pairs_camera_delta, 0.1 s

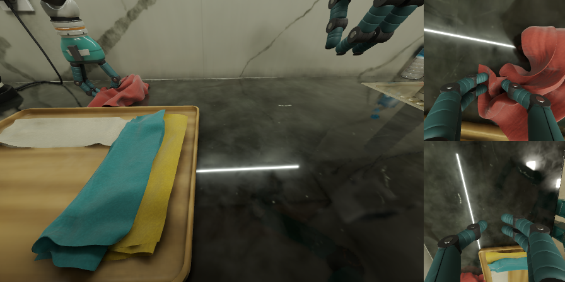R 188 -145 200, 0 73 68, -2 68 -73, 24, tips 0 -21 146, 12 20 146, -12 20 146. L -337 -154 448, -2 71 71, 98 -11 14, 23, tips 0 21 145, 12 -19 146, -12 -20 146. Base. Head 0 42. Camera 1053, 0 -74 -67

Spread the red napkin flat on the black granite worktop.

R: position x=+0 y=+0 z=+0 grip=+1 thumb thumb_x=+0 thumb_y=-1 thumb_z=+0 index index_x=+0 index_y=+0 index_z=+0 middle middle_x=+0 middle_y=+0 middle_z=+0 | L: position x=+1 y=+3 z=+3 rotation rx=-0.2 ry=-0.2 rz=+0.2 grip=-8 thumb thumb_x=+0 thumb_y=-5 thumb_z=+0 index index_x=+0 index_y=+5 index_z=+0 middle middle_x=+0 middle_y=+4 middle_z=+0 | base forward=+0 left=+0 turn_left=+0.0
